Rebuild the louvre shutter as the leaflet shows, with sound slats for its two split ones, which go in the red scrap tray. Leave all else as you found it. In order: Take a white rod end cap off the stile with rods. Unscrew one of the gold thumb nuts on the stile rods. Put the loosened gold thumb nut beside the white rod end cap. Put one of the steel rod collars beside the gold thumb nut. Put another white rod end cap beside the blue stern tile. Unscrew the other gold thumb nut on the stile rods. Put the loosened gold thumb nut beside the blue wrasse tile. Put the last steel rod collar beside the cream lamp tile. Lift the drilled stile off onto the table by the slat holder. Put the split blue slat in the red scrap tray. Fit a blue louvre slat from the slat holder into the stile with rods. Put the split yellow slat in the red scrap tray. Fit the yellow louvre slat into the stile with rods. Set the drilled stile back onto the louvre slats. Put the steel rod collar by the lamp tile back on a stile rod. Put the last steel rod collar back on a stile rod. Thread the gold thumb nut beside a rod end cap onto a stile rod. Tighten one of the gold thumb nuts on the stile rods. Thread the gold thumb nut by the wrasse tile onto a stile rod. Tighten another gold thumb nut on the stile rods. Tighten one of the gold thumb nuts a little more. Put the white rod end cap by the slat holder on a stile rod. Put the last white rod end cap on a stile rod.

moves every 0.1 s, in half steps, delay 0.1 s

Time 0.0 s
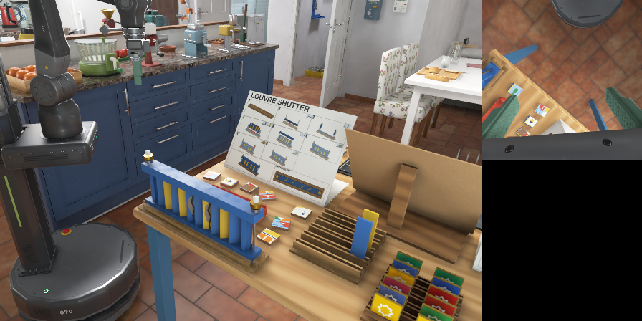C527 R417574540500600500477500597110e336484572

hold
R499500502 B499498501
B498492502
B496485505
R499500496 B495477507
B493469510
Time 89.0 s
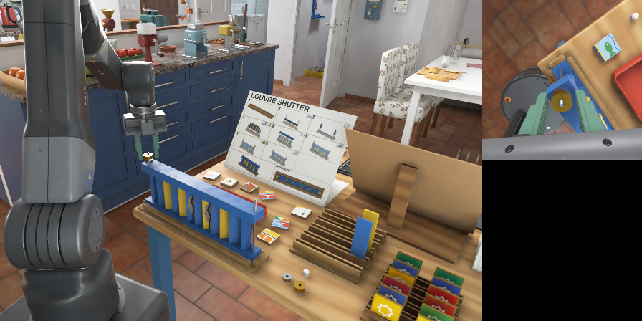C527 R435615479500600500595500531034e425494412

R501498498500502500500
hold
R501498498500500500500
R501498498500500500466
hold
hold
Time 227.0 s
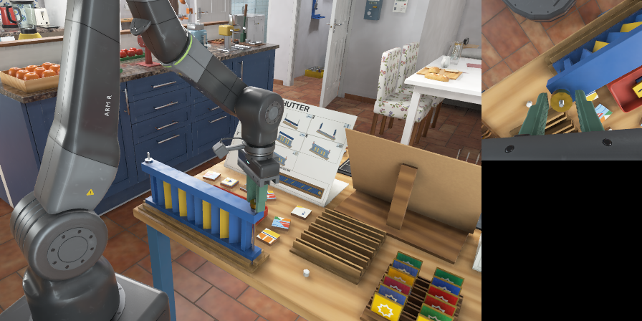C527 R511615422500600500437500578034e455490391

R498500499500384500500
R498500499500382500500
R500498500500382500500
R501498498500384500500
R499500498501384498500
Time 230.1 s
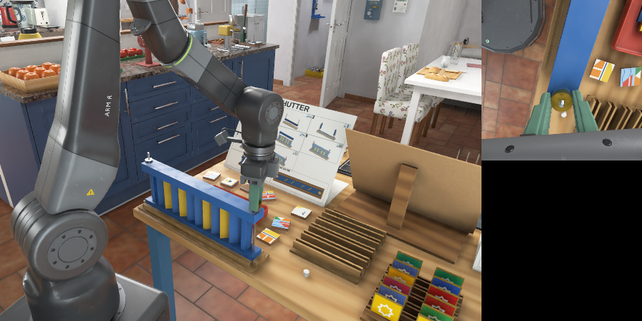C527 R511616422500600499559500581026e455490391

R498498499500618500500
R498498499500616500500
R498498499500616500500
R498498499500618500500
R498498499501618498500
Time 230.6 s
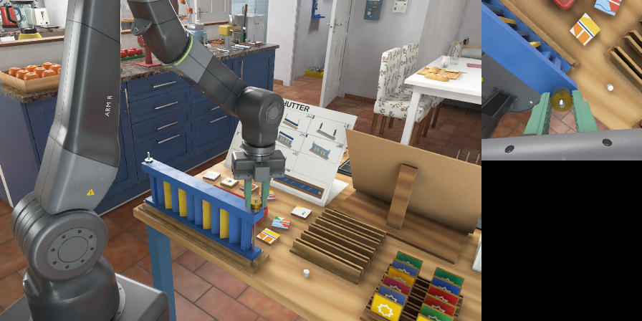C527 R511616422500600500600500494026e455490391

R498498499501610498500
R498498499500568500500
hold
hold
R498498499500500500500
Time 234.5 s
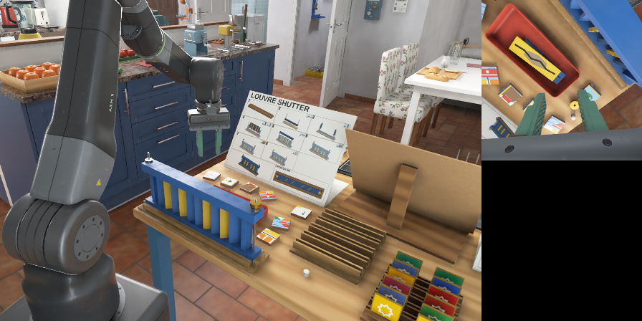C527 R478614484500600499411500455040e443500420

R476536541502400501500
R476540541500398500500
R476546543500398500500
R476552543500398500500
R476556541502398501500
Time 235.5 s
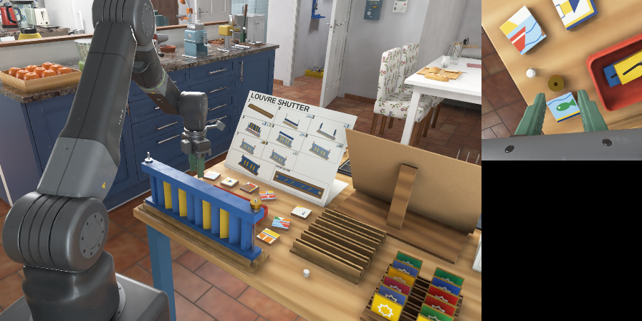C527 R466647507500600500573500432040e441522447

R498522501500478500500
R500506500500494500500
R501498498
hold
hold
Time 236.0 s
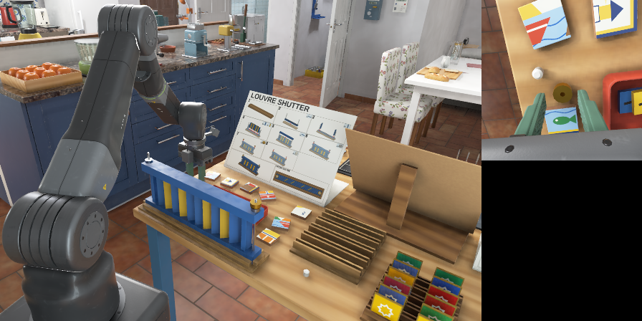C527 R466650507500600500580500439040e441524449

hold
hold
R501498496
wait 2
R501498498
hold
R501504498
R501516498
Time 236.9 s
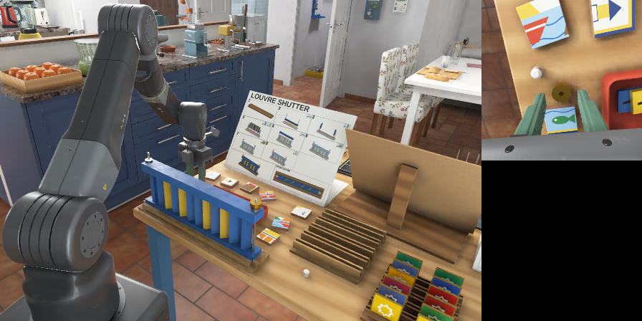C527 R466651507500600500580500439040e441524449

R501524498
R500526500
R500518500
hold
hold
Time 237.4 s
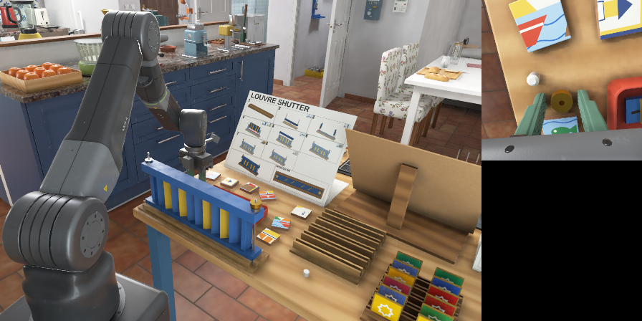C527 R466656507500600500580500439040e441527451

hold
R501500498500500500460
hold
hold
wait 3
R499488498
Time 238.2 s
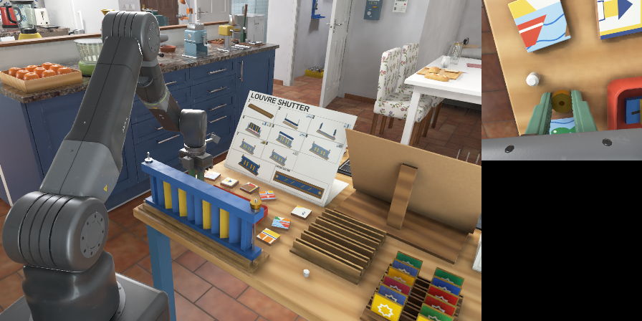C527 R466656507500600500580500439024e441528451

R499470498
R497446495500496500500
R492424490500490500500
R484412483500486500500
R475408477500482500500
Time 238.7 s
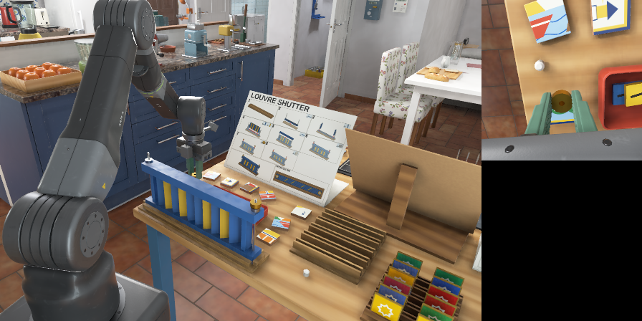C527 R464640505500600500583500445024e439517443

R467410468500478500500
R460412462500474500500
R456416457500474500500
R452422454500474500500
R449426451498474501500
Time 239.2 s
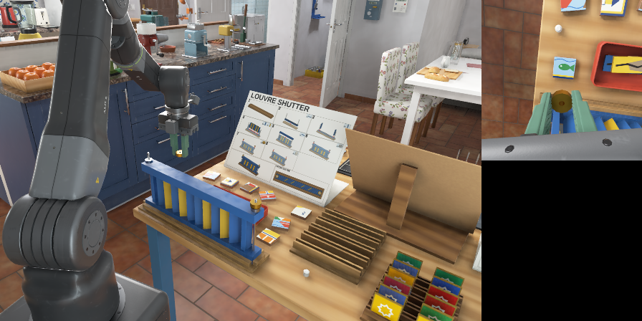C527 R453617495501600501594500466024e432501424

R446428448498476501500
R446436448500478500500
R448446449500482500500
R456464457499486502500
R467484468499492502500
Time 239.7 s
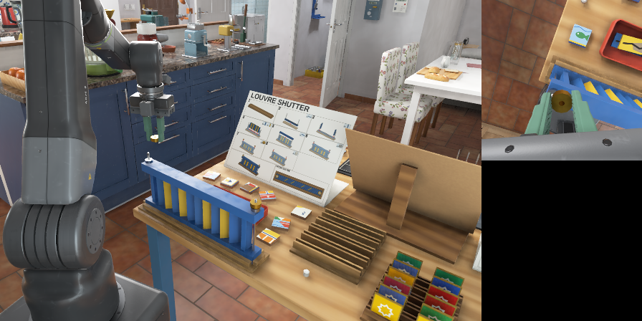C527 R438602482500600500599500485024e426492405

R480498480500496500500
hold
R499500498
hold
hold
R501516498
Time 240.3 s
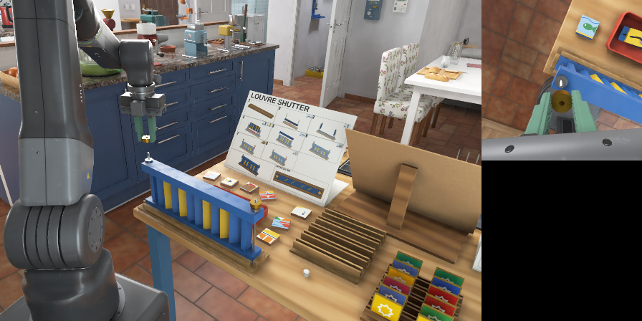C527 R436602479500600500599500486024e426491403

R501532498
R500536500
R500530500
R499524498
R499522496
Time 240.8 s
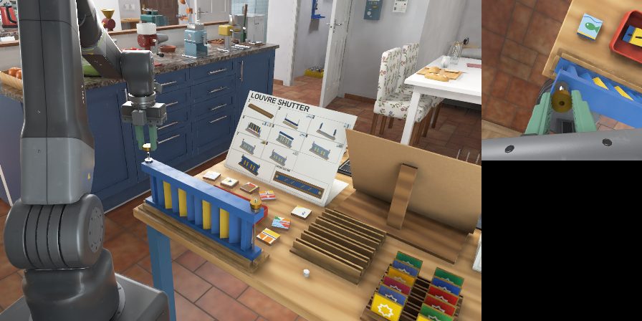C527 R436610479500600500599500486024e425493408

R501524498
R501524498
R501514498
hold
hold
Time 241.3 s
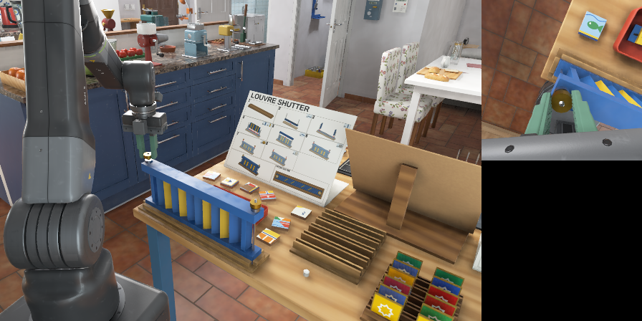C527 R436615479500600500599500486024e425494411

hold
R501500498500550500500
R501500498500600500500
R501500498500616500500
R501500498500616500500
R498500499500618500500
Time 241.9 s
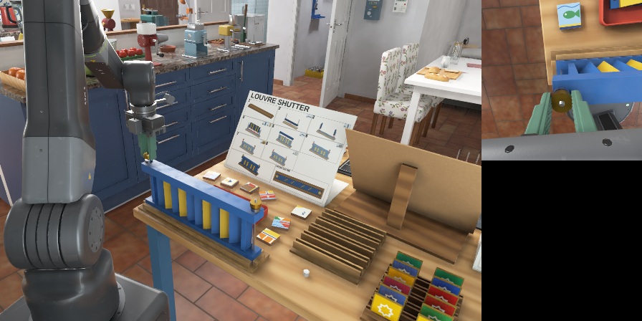C527 R436615479500600500566500425024e425494411

R498500499500618500500
R498500499500618500500
R500500500500618500500
R500500500500618500500
R500500500500618500500
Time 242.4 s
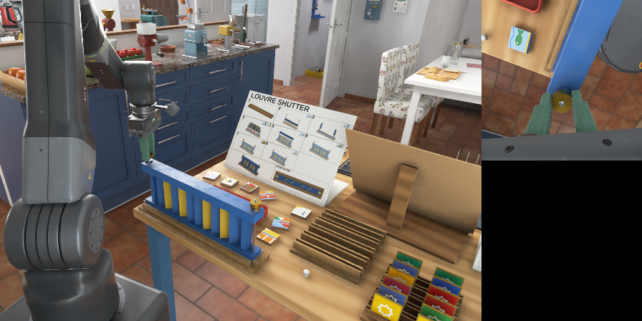C527 R436615479500600500461500408024e425494411

R498500499500618500500
R498500499500618500500
R500500500500616500500
R499500502500616500500
R500500500500618500500
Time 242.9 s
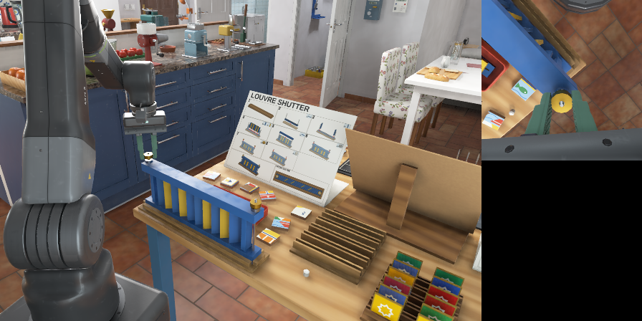C527 R436615479500600500400500495024e425494411

R500500500500618500500
R500500500500618500500
R500500500500618500500
R500500500500618500500
R500500500500618500500
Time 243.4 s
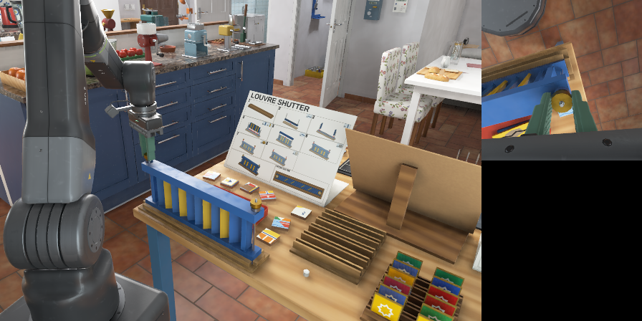C527 R436615479500600499453500588024e425494412

R501500498501618498500
R501500498501618498500
R501500498500618500500
R501500498500616500500
R501500498500616500500
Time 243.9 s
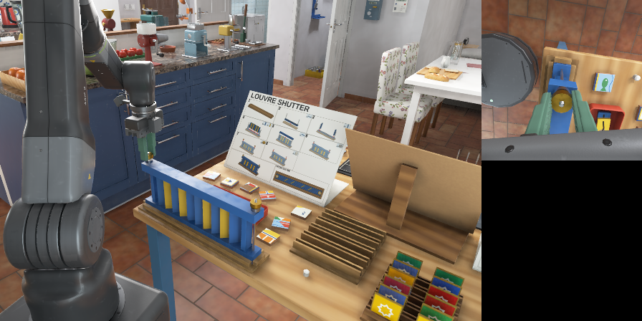C527 R436615479500600500559500581024e425494412

R501500498500610500500
R501500498500568500500
R501500498500524500500
hold
hold
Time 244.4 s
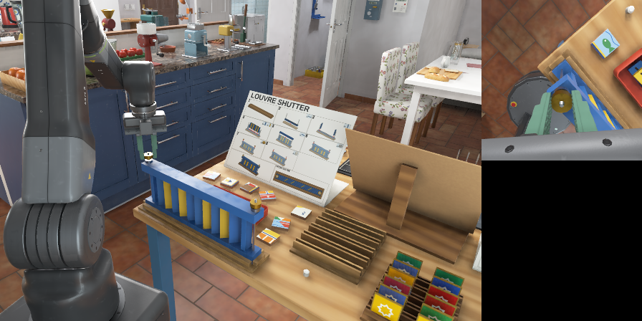C527 R436615479500600500596500529024e425494412

R501500498500500500510
hold
hold
hold
hold
hold
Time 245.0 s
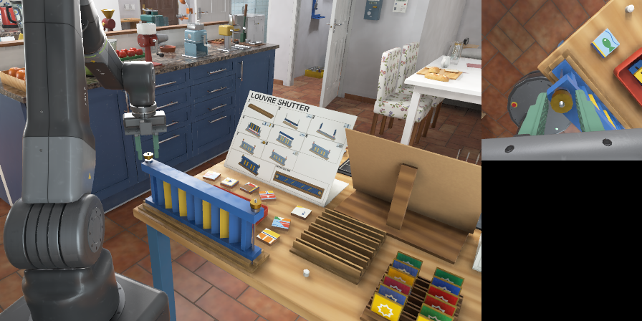C527 R436615479500600500596500529034e425494412

R501498498500492500500
R501498498500450500500
R501500498500406500500
R501500498500386500500
R501498498500382500500
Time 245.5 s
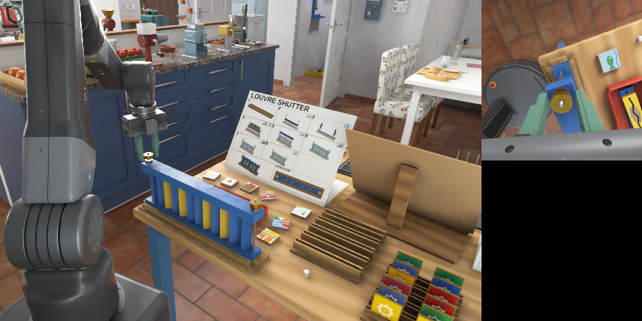C527 R436615479500600500563500578034e425494412

R501498498499382502500
R501498498499382502500
R501498498502382501500
R501498498502382501500
R501498498500382500500
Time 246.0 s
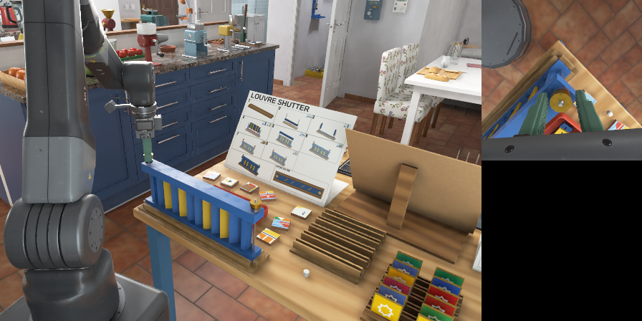C527 R436615479500600500456500590034e425494411

R501498498500384500500
R501498498500384500500
R501498498500382500500
R501500498500382500500
R501500498500382500500
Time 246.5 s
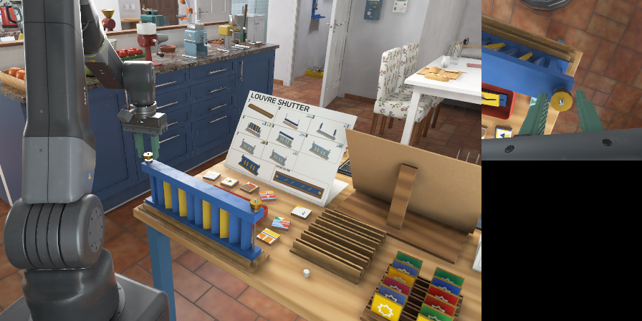C527 R436615479500600500401500488034e425494412

R501498498500382500500
R501498498500382500500
R501498498500384500500
R501498498500384500500
R501498498500382500500
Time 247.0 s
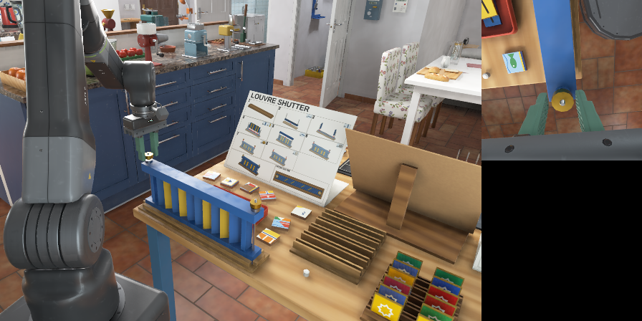C527 R436615480500600499467499405034e425494412

R501498498502382501500
R501498498502382501500
R501498496500382500500
R501500498500382500500
R501500498500382500500
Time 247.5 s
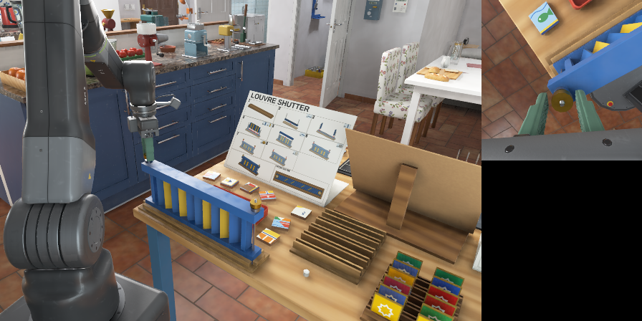C527 R436615479500600500563500423034e425494412

R501498498500384500500
R499498498500392500500
R501498498502432501500
R501498498502476501500
hold
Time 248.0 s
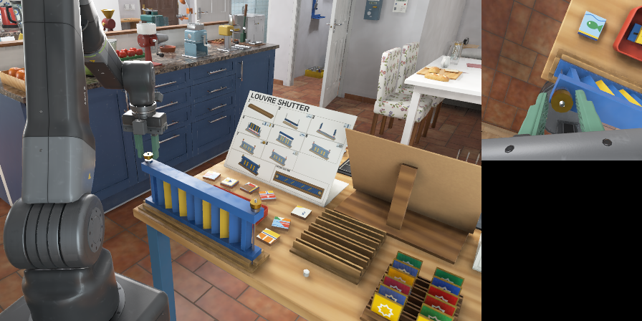C527 R436615479500600500599500487034e425494411

hold
R501500498500500500466
hold
hold
hold
R501498498500510500500
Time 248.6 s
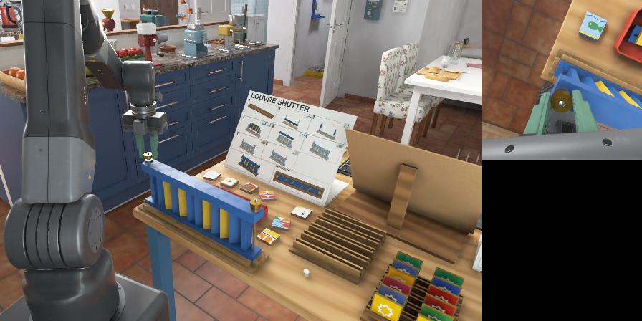C527 R436615479500600500599500487026e425494411

R501498498500552500500
R501498498500594500500
R501498498500614500500
R499498498500618500500
R499498498500618500500
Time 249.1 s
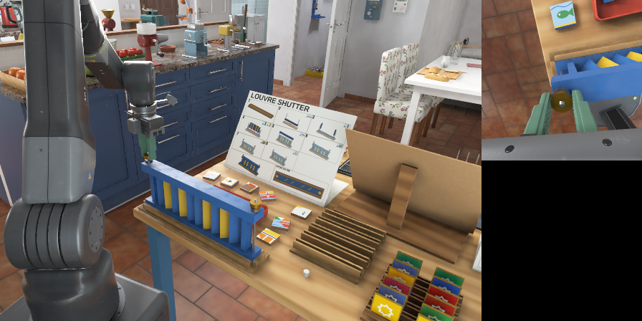C527 R436615479500600500548500412026e425494411

R498498499500616500500
R498498499500616500500
R498498499500618500500
R498498499500618500500
R498498499500618500500
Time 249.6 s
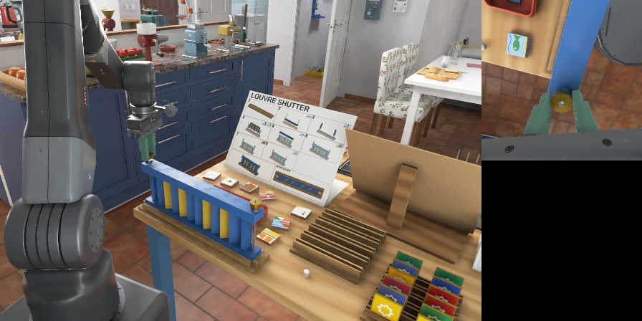C527 R436615479500600500442500419026e425494411

R498498501500618500500
R499498502500618500500
R499498502502618501500
R498498499502618501500
R500498500501618498500
